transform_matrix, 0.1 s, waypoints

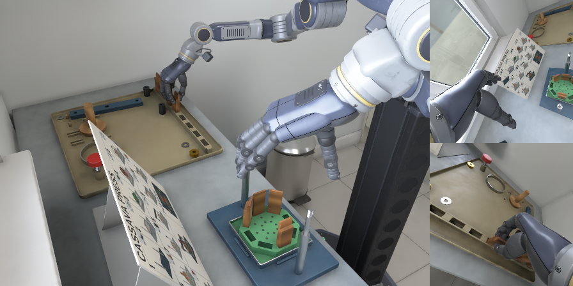R 474 -417 74, 0 0 -100, 98 21 0, 12, tips 15 30 124, 24 57 126, 6 58 125, -10 40 66, -21 39 60. L 446 372 392, 0 0 -100, -88 48 0, 96, tips 15 12 123, 21 -106 124, 4 -106 125, -13 -107 122, -28 -104 102. Base. Camera 652 734 725, -22 -78 -59, -96 27 -1
right matrix: -0.207 0.978 0.000 0.474 0.978 0.207 -0.001 -0.417 -0.001 0.000 -1.000 0.074; gripper: 0.012; thumb: 0.015 0.030 0.124; index: 0.024 0.057 0.126; middle: 0.006 0.058 0.125; ring: -0.010 0.040 0.066; little: -0.021 0.039 0.060
left matrix: -0.480 -0.877 -0.003 0.446 -0.877 0.480 0.002 0.372 0.000 0.003 -1.000 0.392; gripper: 0.096; thumb: 0.015 0.012 0.123; index: 0.021 -0.106 0.124; middle: 0.004 -0.106 0.125; ring: -0.013 -0.107 0.122; little: -0.028 -0.104 0.102
base: 0.000 0.000 0.000

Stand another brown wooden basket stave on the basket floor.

right matrix: -0.215 0.977 0.000 0.474 0.977 0.215 -0.001 -0.418 -0.001 0.000 -1.000 0.074; gripper: 0.000; thumb: 0.016 0.041 0.121; index: 0.023 0.054 0.124; middle: 0.006 0.051 0.124; ring: -0.010 0.040 0.064; little: -0.021 0.040 0.058
left matrix: -0.480 -0.877 0.004 0.446 -0.877 0.480 -0.005 0.372 0.002 -0.006 -1.000 0.392
